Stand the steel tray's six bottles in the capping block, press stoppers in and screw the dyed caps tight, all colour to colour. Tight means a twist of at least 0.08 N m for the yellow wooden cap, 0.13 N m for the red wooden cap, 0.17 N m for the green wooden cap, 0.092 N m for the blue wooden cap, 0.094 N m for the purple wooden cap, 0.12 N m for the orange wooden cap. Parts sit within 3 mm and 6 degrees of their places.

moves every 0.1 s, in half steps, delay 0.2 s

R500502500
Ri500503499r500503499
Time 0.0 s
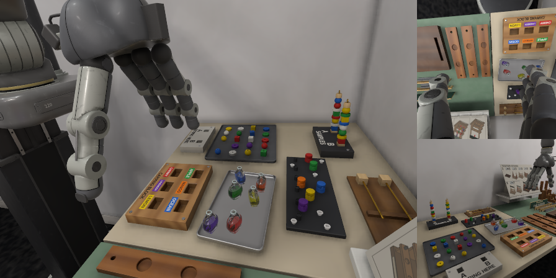C525 R474533320500600500538500593152t500408676i530590678m500590678r470590678e410411374

Ri500513494r500513494
Ri500520490r500520490
Ri500528482r500528482
Ri500522485r500522485
Ri500515489r500515489
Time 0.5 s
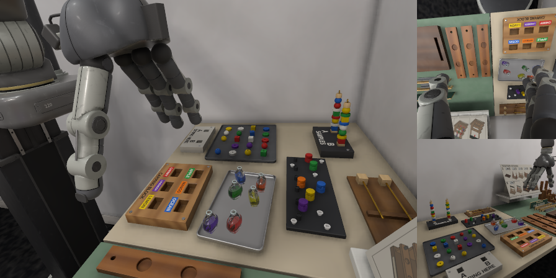C525 R474533320500600500538500593152t500408676i530609669m500590678r470609669e410411374

Ri500508494r500508494
hold
Rt500501500m500499500
R502504504500506500500t500509500m500491500
R506506508500514500500t500512500m500488500
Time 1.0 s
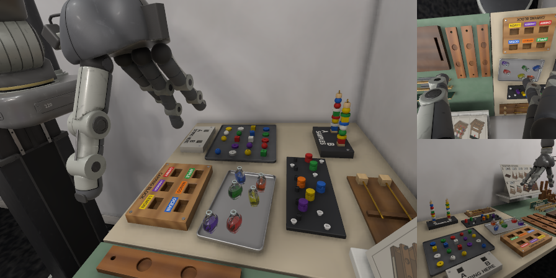C525 R474533320500600500538500593152t500407676i530624658m500590678r470624658e410411374

R513510516500532500500t500511500m500489500
R522516526500550500500t500509499m500490499
R529520534500566500500t500508499m500489499
R532522540500578500500t500507500m500489500
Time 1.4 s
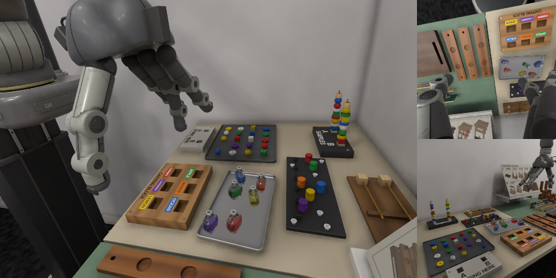C525 R476534323500600500554500584135t500419676i530623658m500577679r470623658e413412376

R532522543500582500500t500507500m500488500
R534524544500582500500t500507500m500495500
R535524542500582500500t500508500m500495500
R535524542500584500500t500508500m500496500
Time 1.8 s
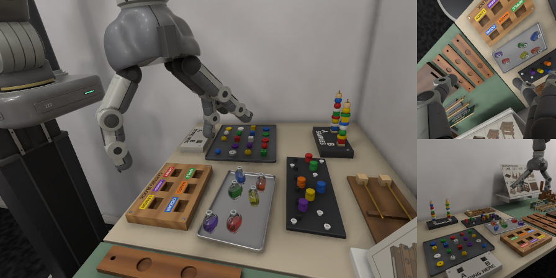C525 R483538332500600500592500539113t500427676i530623658m500564678r470623658e419414380

R532522540500578500500t500508500
R529518534498568499500t500502500i500501499m500491500r500501499
R521516528498554499500t500518500i500498502m500467497r500498502
R513512519500536500500t500502500i500501499m500501500r500501499
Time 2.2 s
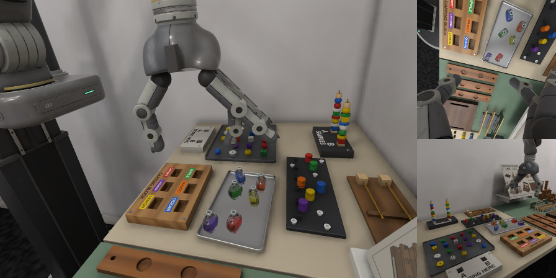C525 R491543340499600500598501479101t500436676i530623658m500560678r470623658e426416386

R508506509501518498500t500502499i500502498m500508500r500502498
Rt500496499
Ri500503497r500503497
hold
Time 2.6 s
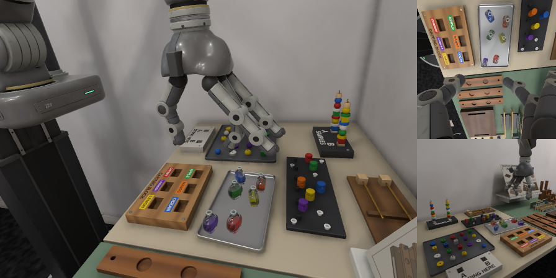C525 R493545344500600500590500457091t500440676i530622659m500554678r470622659e428417388

R500502500500500500500
hold
Ri500504496r500504496 B501500502
B505500512
B512500530
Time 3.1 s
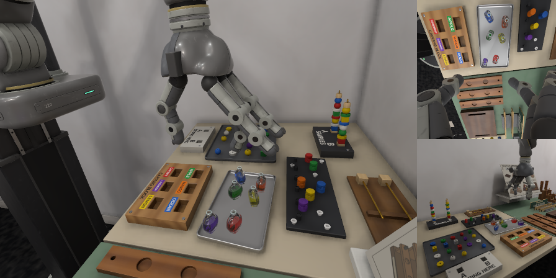C525 R493545344500600500590500457096t500439676i530622659m500558678r470622659e428417388

R503504503 B518501547
R504504504 B521501556
B521501554
B518501545
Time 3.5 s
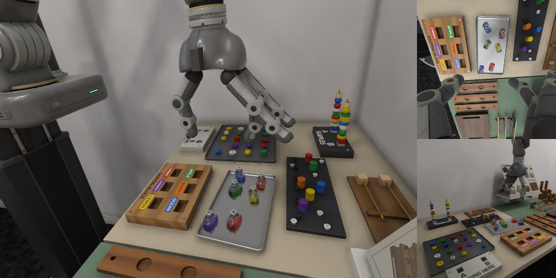C525 R505545356500600500594500467095t500440676i530622659m500558678r470622659e437417395

B512500530
hold
R495500496
hold
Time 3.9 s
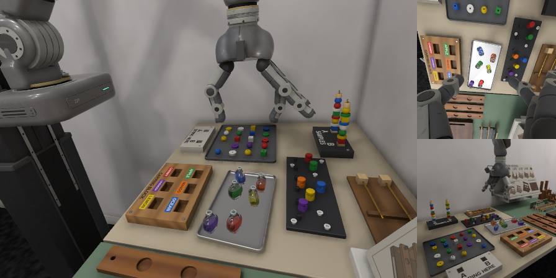C525 R517545372500600500598500478095t500440676i530622659m500558678r470622659e443417400

hold
hold
hold
hold
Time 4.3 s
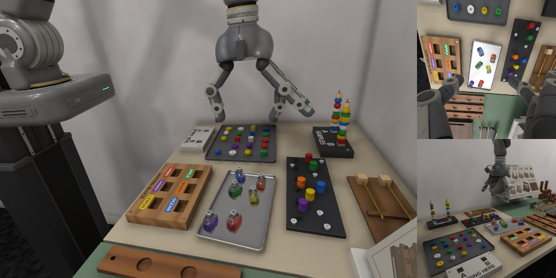C525 R516545371500600500597500478095t500440676i530622659m500558678r470622659e443417400

hold
hold
Re491504502
hold
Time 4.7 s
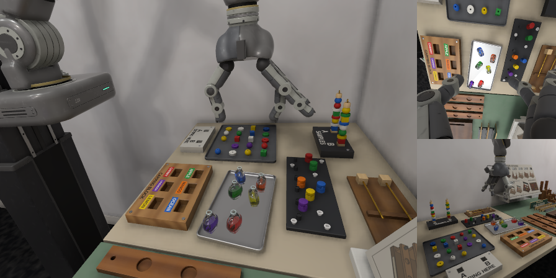C525 R516545371500600500597500478095t500440676i530622659m500558678r470622659e443417400

R500500500e487510503
Re484512502
Re484516502
Re484516502
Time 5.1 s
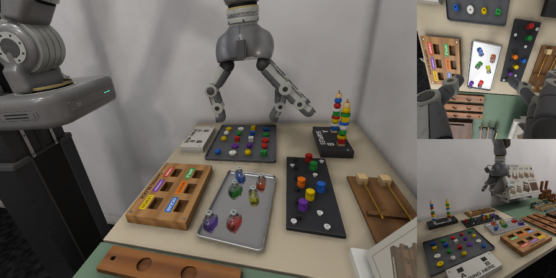C525 R516545371500600500597500478095t500440676i530622659m500558678r470622659e441420400

Re483520501
R500500500e481522502
Re481526502
Re481528502
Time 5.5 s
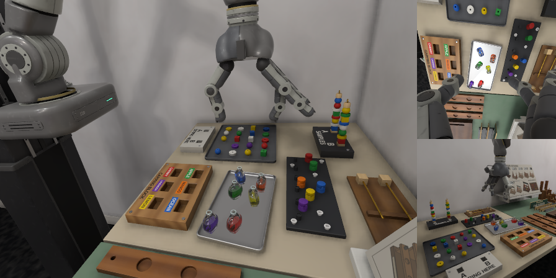C525 R516544371500600500598500478095t500440676i530622659m500558678r470622659e437424400

Re481528502
Re481528502
Re481530502
Re483532501
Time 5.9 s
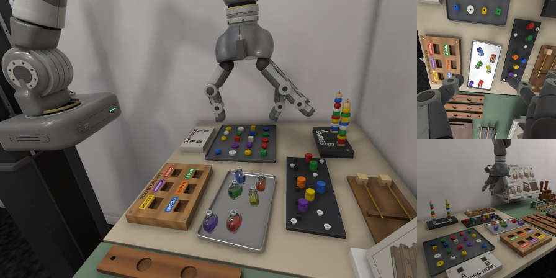C525 R516544371500600500597500478095t500440676i530622659m500558678r470622659e434430401

Re483532501
Re483532501
Re486534501
Re486534501
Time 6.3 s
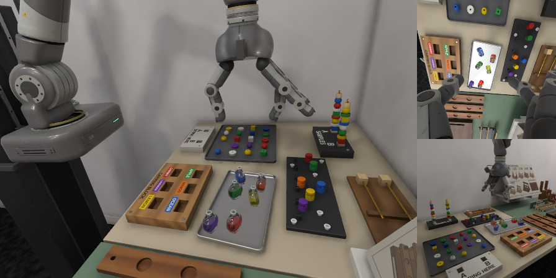C525 R516544371500600500598500478095t500440676i530622659m500558678r470622659e430438401

Re486534501
Re487534500
Re488534501
Re490534500
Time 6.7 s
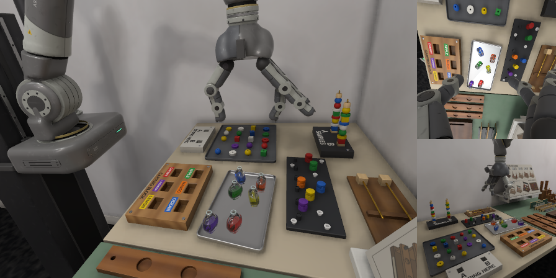C525 R516544371500600500597500478096t500440676i530622659m500558678r470622659e427445401

Re490534500
Re490536500
R500504500e490538500
Re493532500
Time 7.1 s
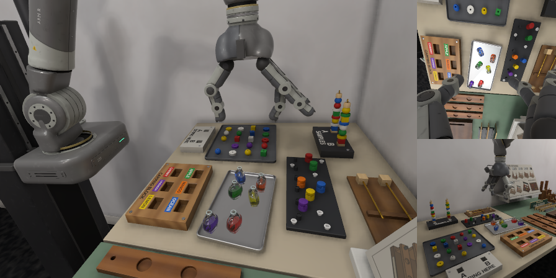C525 R516544371500600500597500478096t500440676i530622659m500558678r470622659e425453401

Re494524499
Re497518500
Re497516500
hold
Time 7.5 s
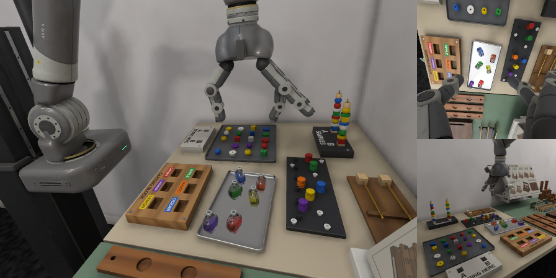C525 R516544371500600500597500478096t500440676i530622659m500558678r470622659e424459401

R500504500e498508501
Re498506501
hold
hold
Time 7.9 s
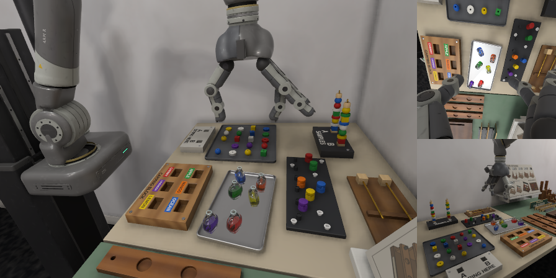C525 R516545371500600500597500478096t500440676i530622659m500558678r470622659e423461401

hold
hold
R500510497500498500500t500508500i500502498m500491500r500503498
R500520493500496500500t500512500m500488500
R500530490499494498500m500488500
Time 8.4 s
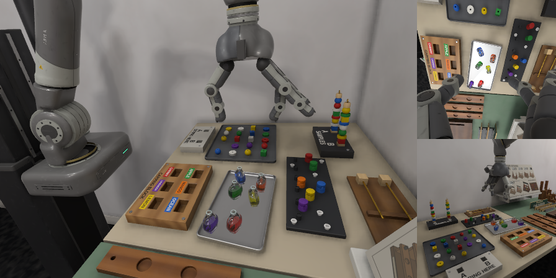C525 R516545371500600500598500478094t500440676i530622659m500557678r470623659e424461401

R500538487500492497500t500509500i500503497m500488500
R499548483500490497500t500511500m500488500
R499558478500488497500t500511500m500488500
R500566477499486496500t500512500m500488500
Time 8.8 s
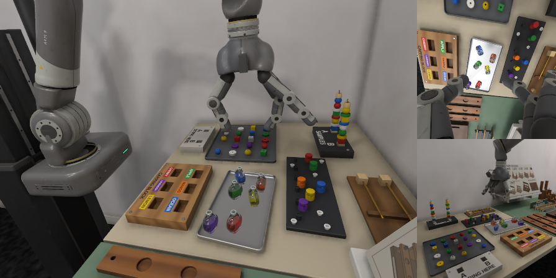C525 R516553368501600500599499484066t500452676i530621661m500542678r470625657e425461400

R501570474499484496500t500512500m500488500
R501568474499484496500t500512500m500488500
R500562477499486496500t500512500m500494500
R499550483499488496500t500510500m500495500
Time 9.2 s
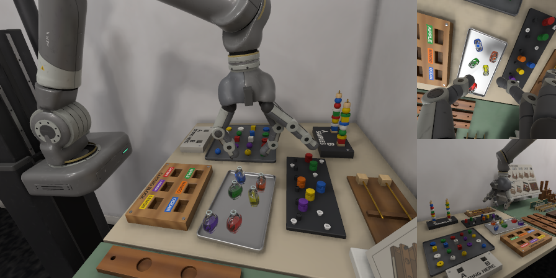C525 R517567363504600500600496496039t500466676i530621661m500528678r470625657e429463398

R499540486500490497500t500505500m500496500
R499532488499494498500t500501500m500499500
R500522493499496498500t500504499i500503497m500493498r500498502
R500512497t500502500i500504496m500499500r500501500
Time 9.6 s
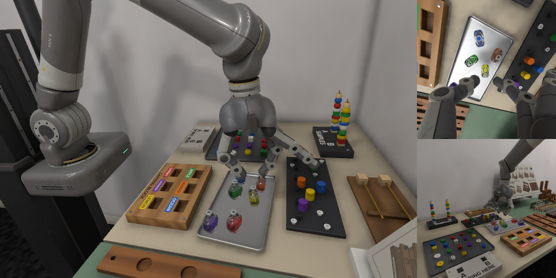C525 R517576359506600500600494503025t500474676i530620661m500523678r470625657e432465396

Rt500505499i500503497m500492498r500498502
Rt500510497i500499500m500486495r500494505
Rt500500501i500503497m500502501r500499500
Rt500498501i500506494r500504496
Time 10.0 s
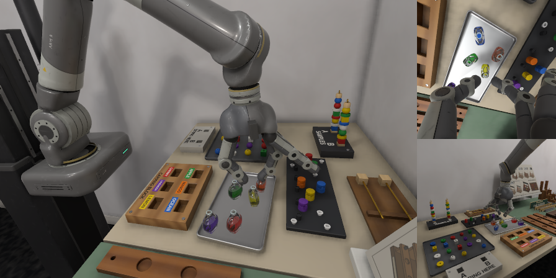C525 R517578359506600500600494505014t500478675i530618662m500515676r470621660e432465396

Rr500507494
Ri500510491
R500504500
Ri500505496
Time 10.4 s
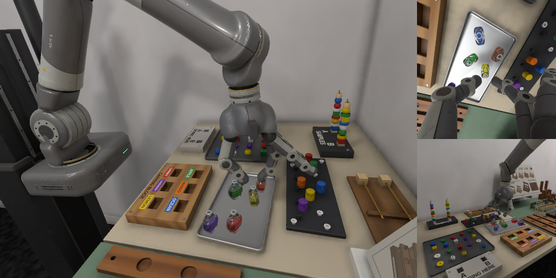C525 R517578359506600500600494505021t500477676i530619662m500521678r470622659e432465396

Ri500504496
Ri500502498
hold
R498506501
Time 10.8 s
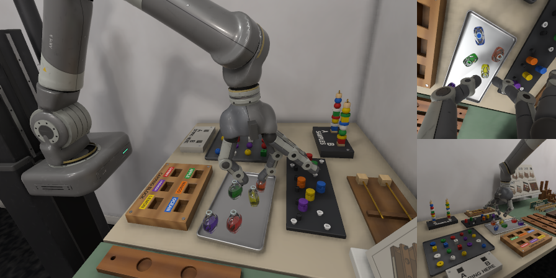C525 R517578359506600500600494504021t500477676i530624657m500521678r470624657e432465396

R498512501500502500500
R500522500
R499532498
R499534498
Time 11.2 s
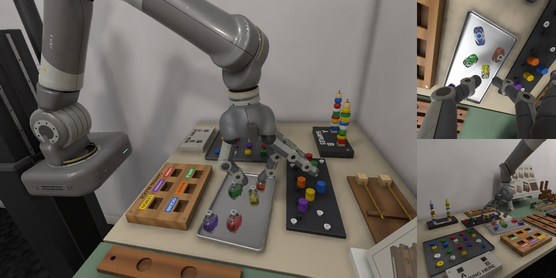C525 R516580359506600500600494504021t500477676i530625657m500521678r470625657e433466396

R500526500
R500516500500502500500
hold
hold
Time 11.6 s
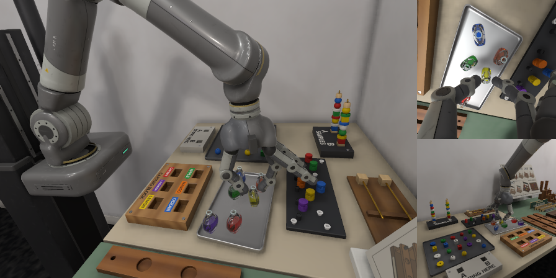C525 R516586359506600500600494503021t500477676i530625657m500521678r470625657e436467395

hold
Rt500505500m500495500
hold
Rt500505500m500494500
Rt500505500m500494500
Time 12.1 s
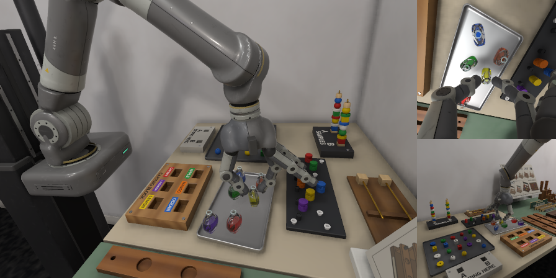C525 R516586359506600500600494503016t500480676i530625657m500519678r470625657e436467395

Rt500505500m500494500
Rt500501500m500499500
Rt500505498i500497502m500491496r500499501
Rt500510496i500493506m500483492r500495504
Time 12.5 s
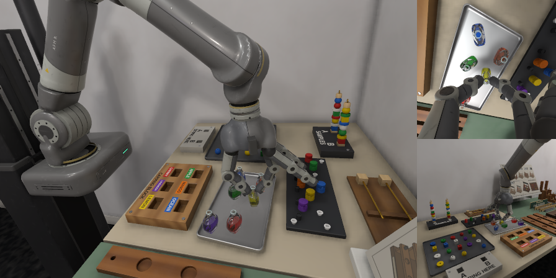C525 R516586359506600500600494503009t500483676i530625657m500515679r470625657e436467395

Rt500514494i500493506m500478489r500491508
Ri500492506
R500496500t500514494i500492506m500479490r500492506
R500484500i500492506r500492506
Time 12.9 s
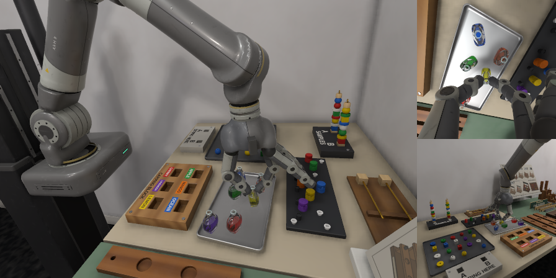C525 R516586359506600500600494503007t500484676i530618663m500513678r470618663e436467395

R490466500i500492505r500492506
R477446500500502500500i500492505r500492505
R456444501500506500500i500492505r500496503
R431462502500510500500i500492505
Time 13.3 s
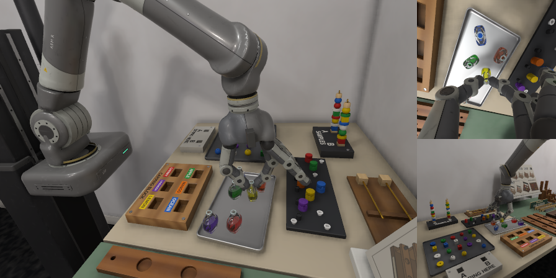C525 R514578359506600500600494502006t500484676i530608670m500513678r470609670e430464396

R411484502500512500500i500492505r500498501
R401502503501514502500i500494503r500500499
R398512502501516502500
R398516502501516502500
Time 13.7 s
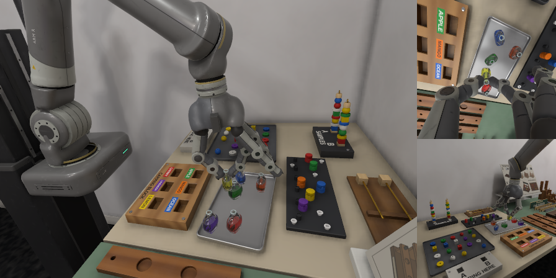C525 R496573359507600500600493493006t500484676i530599675m500513678r470603673e413458398

R397516503501514502500t500514494i500498501m500479491
R397514503500514503500
R404514503500514503500
R411514503500512503500
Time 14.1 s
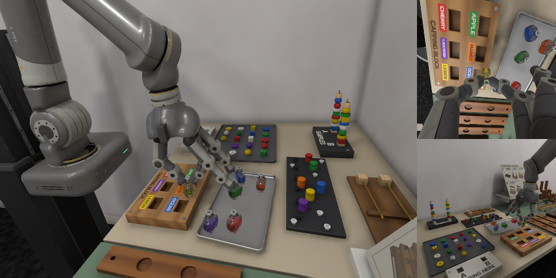C525 R473576360507600499598493482006t500484675i530596676m500514678r470602674e395454399

R428512502500510503500
R453508501500506500500
R477504500500504500500
R493502500
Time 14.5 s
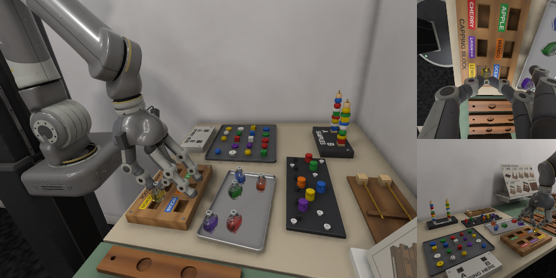C525 R457578360507600499596493475006t500484675i530596676m500514678r470602674e382454401

R498502501
R500502500
hold
hold
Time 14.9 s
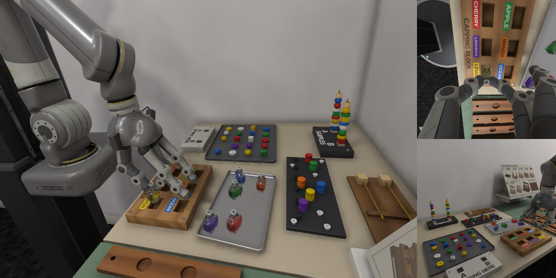C525 R456578361506600498596493474006t500484675i530596676m500514678r470602674e381454401

hold
hold
hold
R500510500
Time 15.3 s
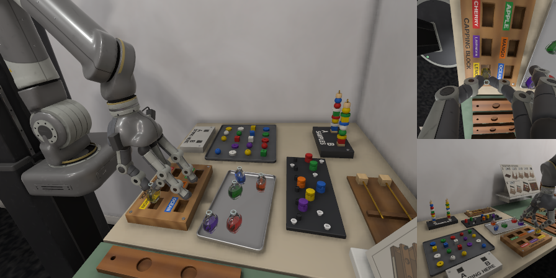C525 R456578360506600498596494474006t500484675i530596676m500514678r470602674e381454401

R500518500501500502500
R500522500
R500524500
R500522500
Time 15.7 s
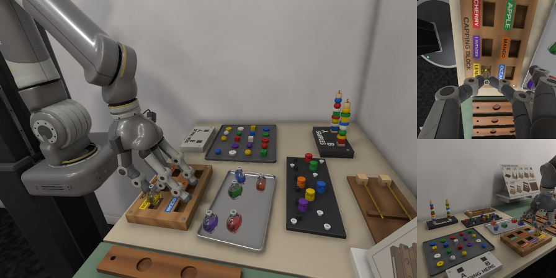C525 R456581360505600499596495474006t500484675i530596676m500514678r470602674e384454400

R500518500
R500512500
hold
hold
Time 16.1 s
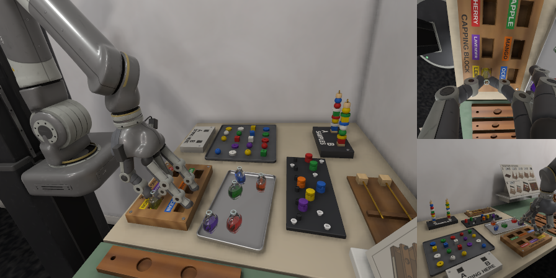C525 R456585360505600499596495474006t500484675i530596676m500514678r470602674e387454400

Rt500510496i500499500m500484493r500505497
R500500500t500504499i500499500m500494498r500502499
Rt500499500i500501500m500501500r500501500
R500496500t500498500i500501500m500502500r500499500
